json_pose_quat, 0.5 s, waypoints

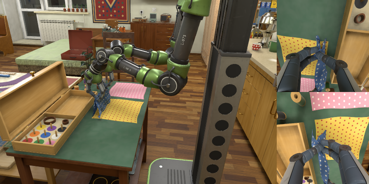R 510 -98 886, 0 0 -100, -100 1 0, 0, tips 0 -7 141, 12 2 144, -12 2 144. L 523 78 886, -1 0 -100, 100 -1 -1, 0, tips 0 -9 139, 12 -19 145, -12 -19 145. Base. Camera 178 1016 1371, 11 -90 -42, -99 -13 1
{"right": {"position": [0.510, -0.098, 0.886], "rotation": [0.000, 0.705, -0.710, -0.002], "gripper": 0.000, "thumb": [0.000, -0.007, 0.141], "index": [0.012, 0.002, 0.144], "middle": [-0.012, 0.002, 0.144]}, "left": {"position": [0.523, 0.078, 0.886], "rotation": [0.003, -0.711, -0.703, 0.001], "gripper": 0.000, "thumb": [0.000, -0.009, 0.139], "index": [0.012, -0.019, 0.145], "middle": [-0.012, -0.019, 0.145]}, "base": [0.000, 0.000, 0.000]}

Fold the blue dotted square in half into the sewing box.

{"right": {"position": [0.514, -0.098, 0.877], "rotation": [0.000, 0.705, -0.710, -0.001], "thumb": [0.000, 0.013, 0.129], "index": [0.012, -0.015, 0.134], "middle": [-0.012, -0.014, 0.135]}, "left": {"position": [0.526, 0.078, 0.877], "rotation": [0.002, -0.711, -0.703, 0.001], "thumb": [0.000, -0.027, 0.127], "index": [0.012, 0.000, 0.138], "middle": [-0.012, 0.000, 0.137]}}
